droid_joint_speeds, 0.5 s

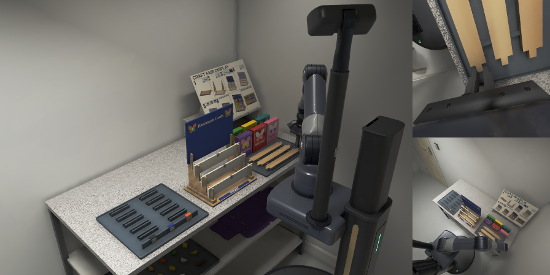R joints 54 64 68 5 53 -147, 380 -418 822, 0 11 -99, 100 -1 0, 12. Torso joints 548. Base. Camera -543 1163 1821, 64 -62 -46, -70 -71 -2

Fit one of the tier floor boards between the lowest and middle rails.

[-0.02, -0.22, 0.08, -0.01, 0.14, 0.03, 0.90, 0.000, 0.000, 0.000, 0.000]
